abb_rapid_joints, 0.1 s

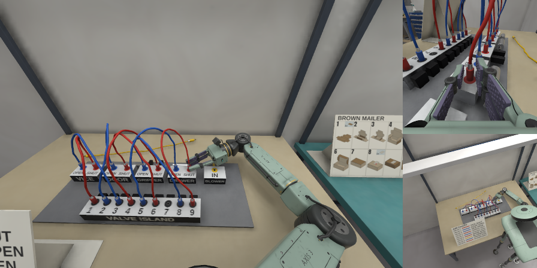R joints 65 77 -87 93 -25 86 -85, 651 54 73, -38 90 -21, 92 39 0, 22. Torso joints 618. Base. Camera 244 3 515, 82 2 -57, 3 -100 0
MoveAbsJ [64.6,77.2,-86.7,92.8,-25.0,86.2,-85.2], vmax, fine, tool0;
g_MoveTo 22.0;
Set_torso [617.8];
Set_base [0.0,0.0,0.0];

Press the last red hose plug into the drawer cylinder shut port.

MoveAbsJ [64.5,77.4,-86.7,92.6,-25.1,86.4,-85.0], vmax, fine, tool0;
g_MoveTo 24.1;
Set_base [-0.1,-0.1,0.0];
